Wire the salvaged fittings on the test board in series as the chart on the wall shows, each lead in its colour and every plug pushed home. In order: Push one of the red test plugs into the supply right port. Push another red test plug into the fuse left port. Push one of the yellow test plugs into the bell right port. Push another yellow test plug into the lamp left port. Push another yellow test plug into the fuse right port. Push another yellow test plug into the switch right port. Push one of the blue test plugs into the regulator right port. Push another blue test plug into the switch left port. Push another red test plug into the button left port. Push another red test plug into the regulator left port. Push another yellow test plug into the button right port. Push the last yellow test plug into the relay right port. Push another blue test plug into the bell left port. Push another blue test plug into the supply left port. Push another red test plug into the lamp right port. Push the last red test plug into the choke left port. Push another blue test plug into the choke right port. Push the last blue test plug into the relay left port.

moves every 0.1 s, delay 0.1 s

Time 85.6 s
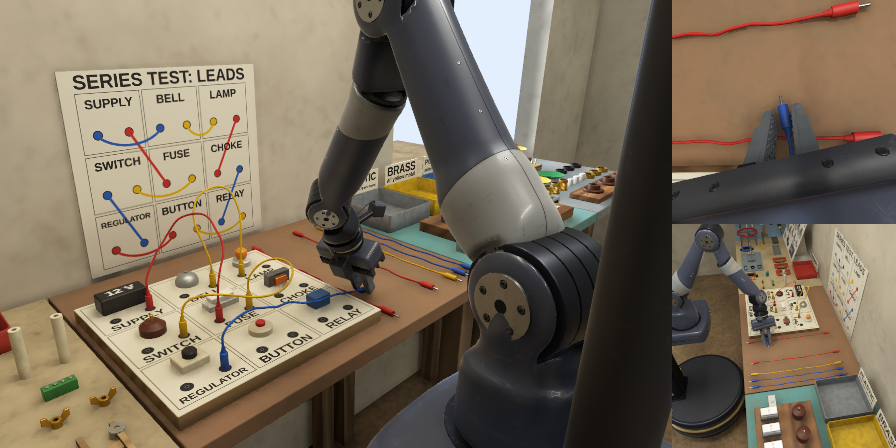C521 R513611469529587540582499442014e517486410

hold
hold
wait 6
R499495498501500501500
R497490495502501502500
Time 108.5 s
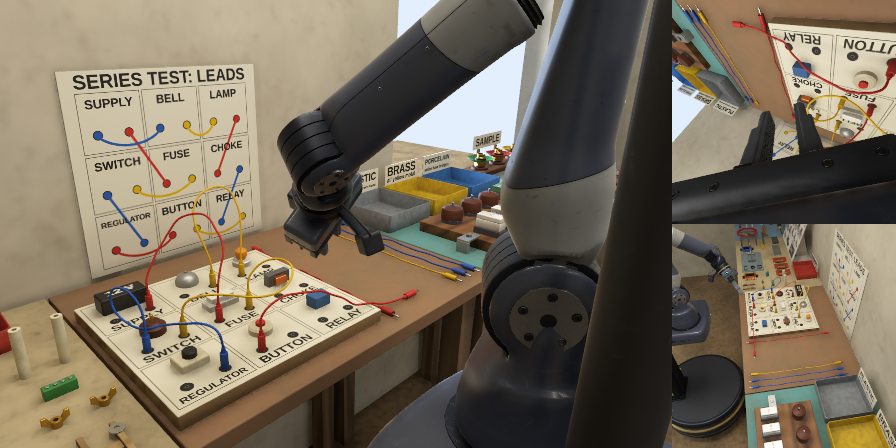C521 R497566422507570572453566441024e549465361

R530517542489482458500
R529524539485481459500
R528529535481480461500
R527534531478479463500
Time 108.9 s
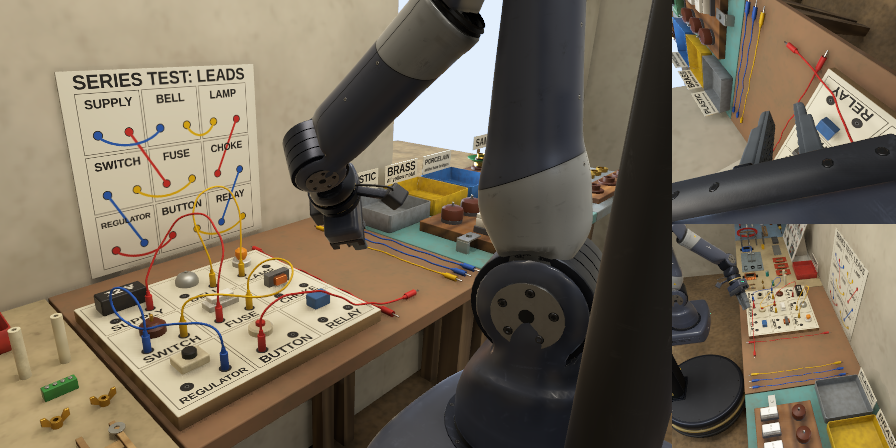C521 R510574440531570564513564424024e535466371

R523537526477480466500
R519537519478482472500
R515534513482485480500
R510524507488490488500
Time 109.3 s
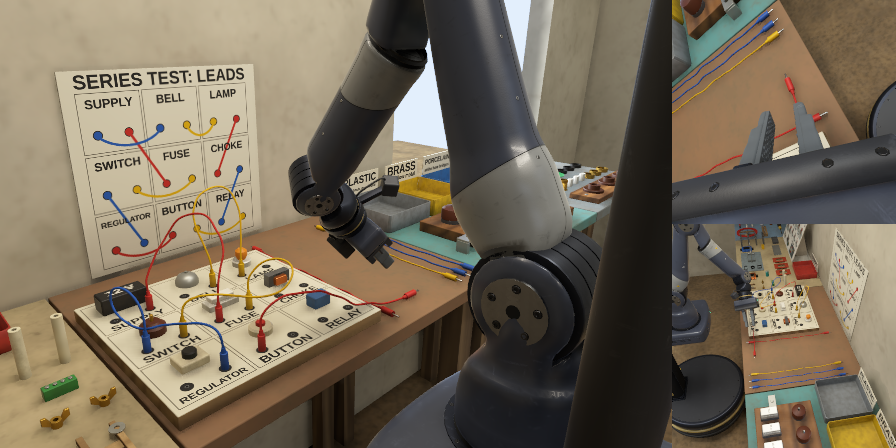C521 R520589451549571551558517420024e521474390

R506515504493495493500
R503507501497498497500
R501502500
hold
